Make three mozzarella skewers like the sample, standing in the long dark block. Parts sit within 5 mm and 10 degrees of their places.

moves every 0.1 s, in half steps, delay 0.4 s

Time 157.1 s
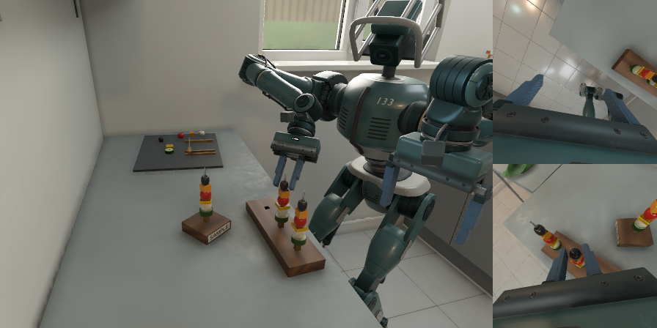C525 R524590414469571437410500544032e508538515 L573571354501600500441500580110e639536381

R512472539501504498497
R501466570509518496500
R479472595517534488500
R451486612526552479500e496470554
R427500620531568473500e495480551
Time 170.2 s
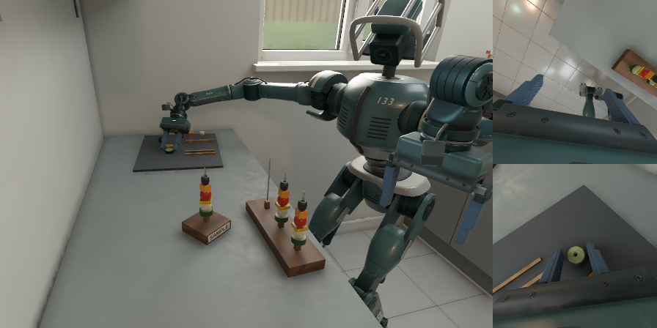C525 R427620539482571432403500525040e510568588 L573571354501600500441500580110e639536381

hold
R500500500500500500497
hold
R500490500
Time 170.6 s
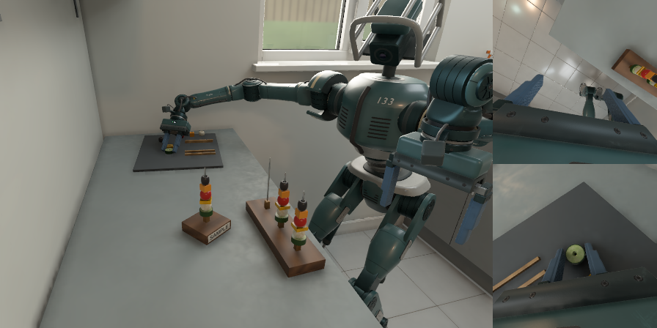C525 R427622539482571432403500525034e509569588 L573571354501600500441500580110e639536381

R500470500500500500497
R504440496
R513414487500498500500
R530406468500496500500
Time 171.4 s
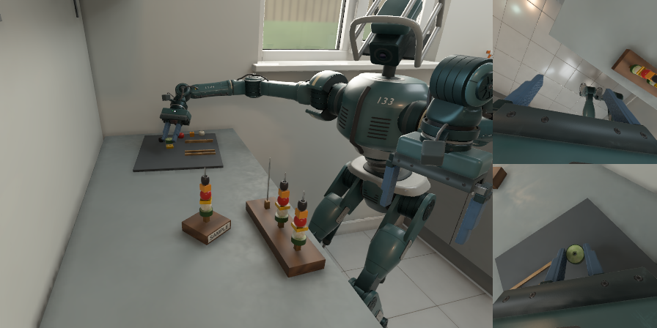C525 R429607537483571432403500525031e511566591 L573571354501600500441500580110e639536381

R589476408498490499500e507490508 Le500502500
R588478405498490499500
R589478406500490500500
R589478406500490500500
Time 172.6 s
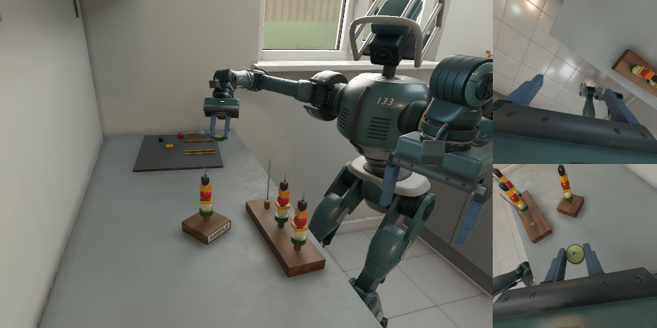C525 R483585481496571430400500505031e511559590 L573570354501600500441500580110e639536381

R580480415498490499500e477468417
R569482429498492499500
R551486447
R532492467500498500500
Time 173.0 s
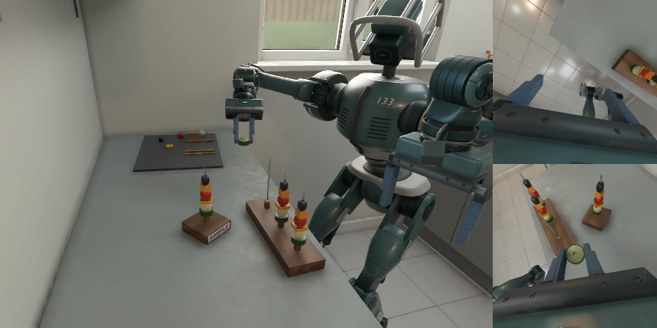C525 R503580461501571430400500499031e503553575 L573571354501600500441500580110e639536381

R514496485
hold
hold
hold
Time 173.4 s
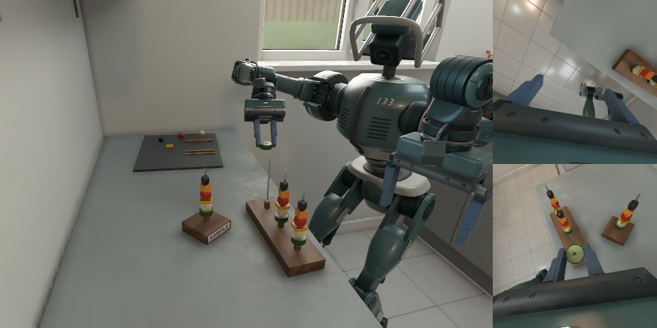C525 R516577447504571430400500494031e500547559 L573571354501600500441500580110e639536381

hold
R499500484
R501502467
R502502456
R502502456
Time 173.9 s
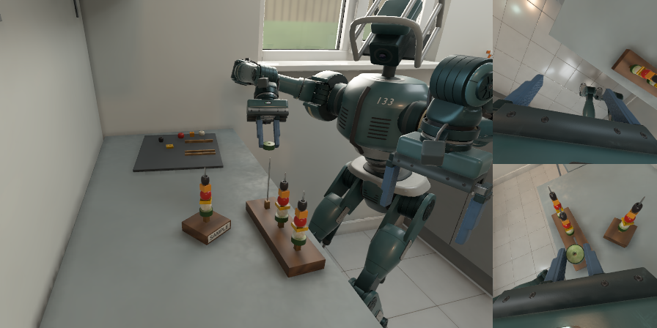C525 R517577446504571430400500494031e499546557 L573571354501600500441500580110e639536381

R500504469
R499510484
R501516494
R501524498
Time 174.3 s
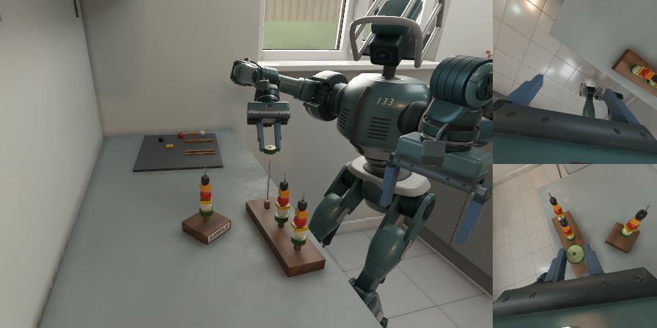C525 R517577437505571430400500494031e499545549 L573571354501600500441500580110e639536381

R500544500
R500564500e496520504
R500584500
R500594500
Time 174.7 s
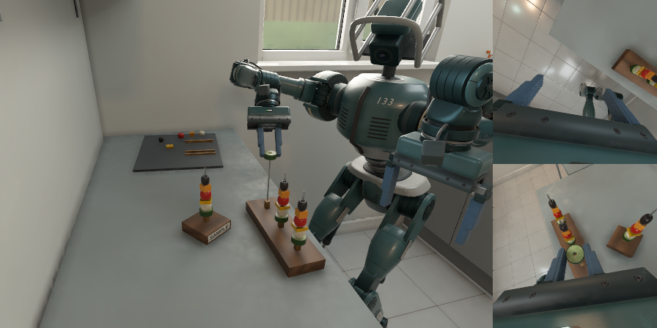C525 R517580435504571430400500494031e499546546 L573571354501600500441500580110e639536381

R502594501
R502578501
R500558500
R500538500498500499516
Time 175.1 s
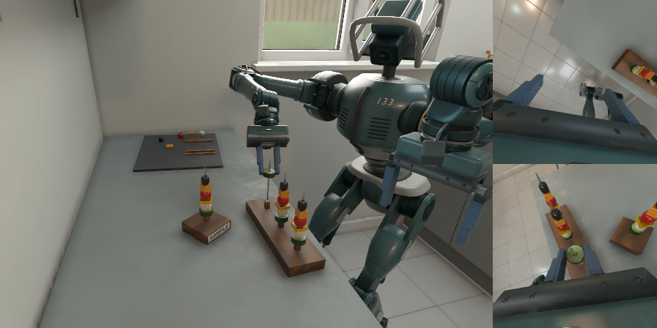C525 R517595435504571430400500494031e498551546 L573571354501600500441500580110e639536381

R500518500
hold
hold
hold
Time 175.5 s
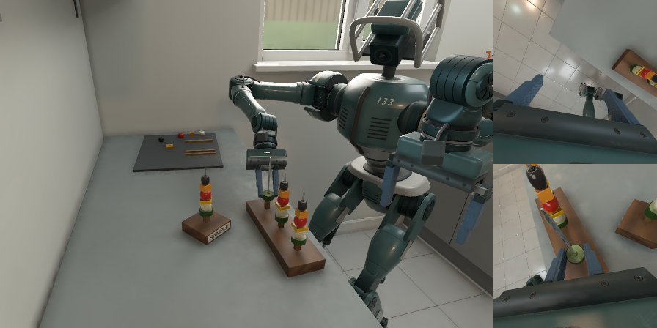C525 R517610435504571430400500494031e497560545 L573571354501600500441500580110e639536381

hold
hold
hold
hold
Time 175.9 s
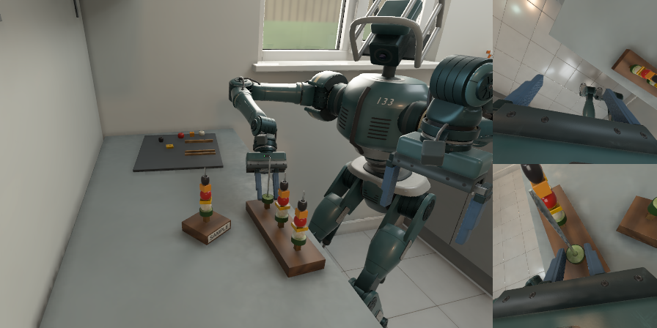C525 R517612435505570429400500494043e497561546 L573571354501600500441500580110e639536381

hold
R498482513e502480510
R497460528500500500497e503470530
R492438552502504501500
R486432573503510499500
R470448597503524499500
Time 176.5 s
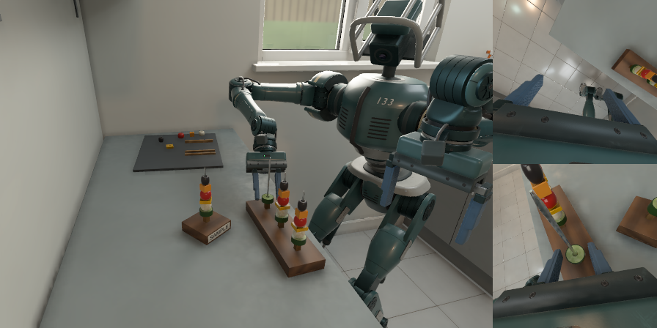C525 R517611436505571429400500494047e497561546 L573571354501600500441500580110e639536381

R454474618503538499500
R446492625503546499500
R443498628504550500500e550510614
R440500629504550500500e560514608
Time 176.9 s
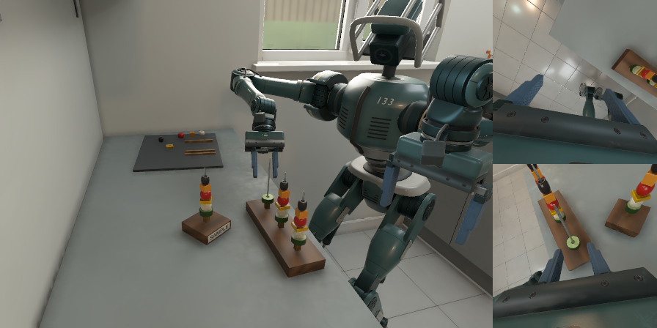C525 R515598448501571430400500499044e498555557 L573571354501600500441500580110e639536381

R440500629504550500500e566522600
R439502631505552498500
R441500631504552497500
R440500633504552497500
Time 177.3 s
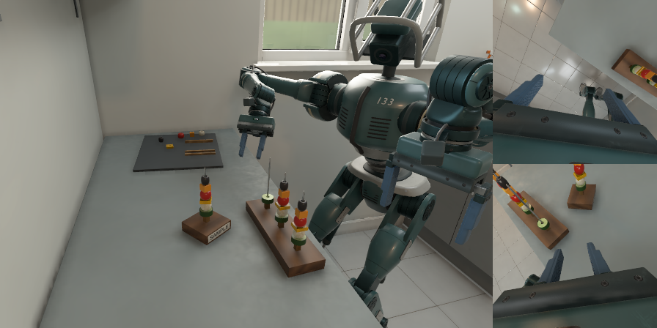C525 R503596475477572435406500533044e506556582 L573571354501600500441500580110e639536381

R440502633504550497500
R438502632504552497500
R439500631504552497500e564528537
R440500633504552497500e555526525
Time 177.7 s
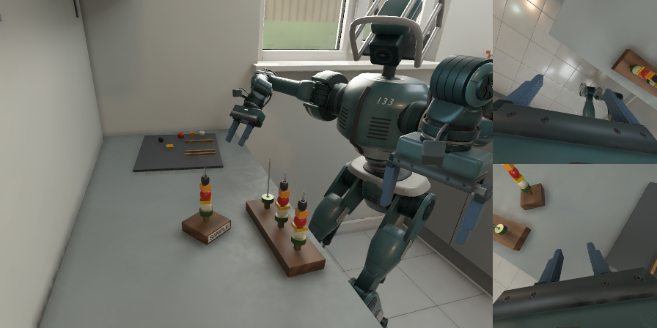C525 R491596503457574449424501565044e521561603 L573571354501600500441500580110e639536381

R441500631504552497500e546520521
R441500631502552496500e536512513
R440498629502550496500e526508511
R440498629501550498500e517504506
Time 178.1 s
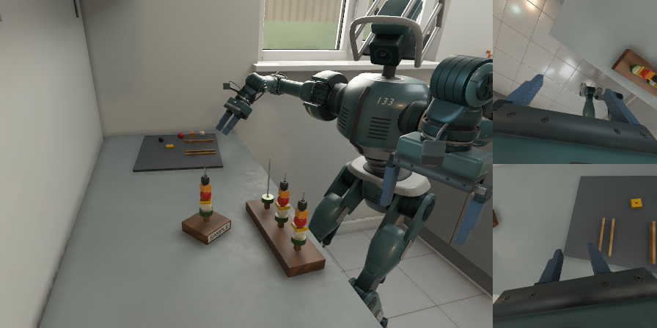C525 R478596531443576469453501588044e537567614 L573571354501600500441500580110e639536381

R442500630501550498500e506500501
R443504628501550498500e500496500
R446516621501548498500e494492499
R454546600499540497500e494494499
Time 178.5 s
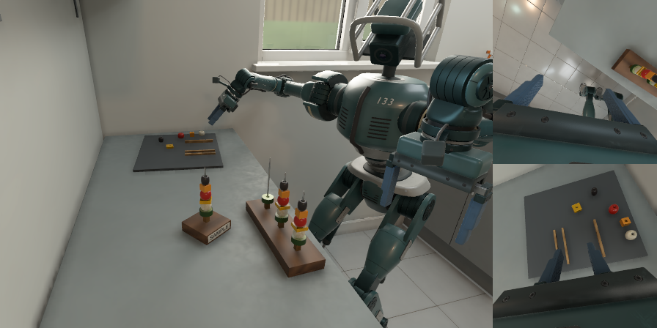C525 R465596559438578493489500599044e546570618 L573571354501600500441500580110e639536381

R466572572501528498500e495500497
R481574538501514498500
R494560513500506500500
R499536502
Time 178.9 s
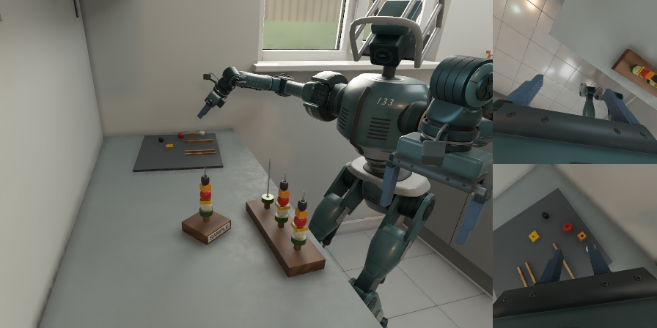C525 R454599586441579515525500597044e547570618 L573571354501600500441500580110e639536381

hold
hold
R501500498
R501502498500498500497
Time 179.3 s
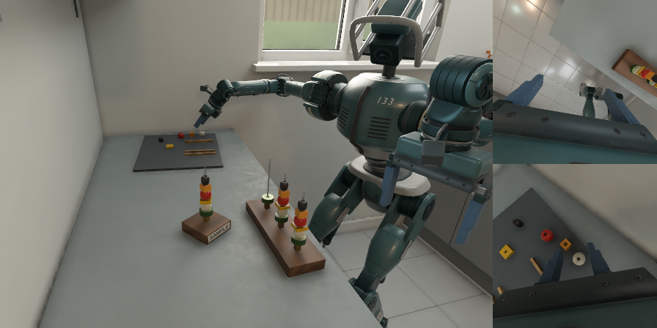C525 R450613593444580521535500594044e546570618 L573571354501600500441500580110e639536381

R505508498
R512518499500500500497
R510526498
R505530498500500500497
R500530500
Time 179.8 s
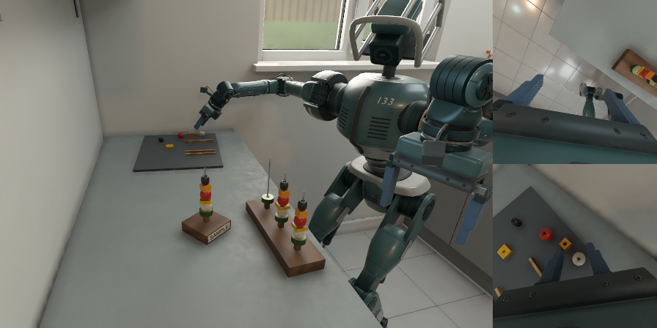C525 R450613593444580521534500594041e546570618 L573571354501600500441500580110e639536381

R500526500500500500497
R500516500
R500506500500500500497
hold
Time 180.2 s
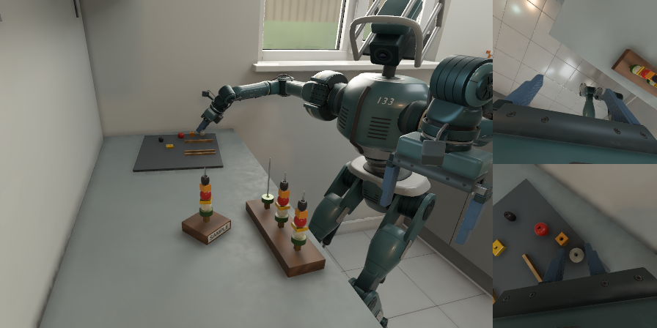C525 R452618593444580521535500594035e547570619 L573571354501600500441500580110e639536381

R500498500500500500497
hold
R501500498500500500497
R500492500
